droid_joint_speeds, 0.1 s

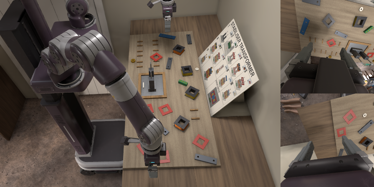R joints 43 48 5 89 0 39 -43, 399 -504 191, 0 0 -100, 0 100 0, 94. L joints 9 39 6 96 0 39 -9, 491 259 226, 0 0 -100, 0 -100 0, 94. Torso joints 865. Base. Camera 428 -837 1007, -8 62 -78, 100 1 -9

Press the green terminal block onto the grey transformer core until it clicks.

[-0.01, 0.01, 0.00, -0.01, 0.00, 0.01, 0.01, 0.00, 0.00, 0.01, 0.00, -0.02, 0.00, 0.01, 0.00, 0.00, 0.000, 0.000, 0.000, 0.00]
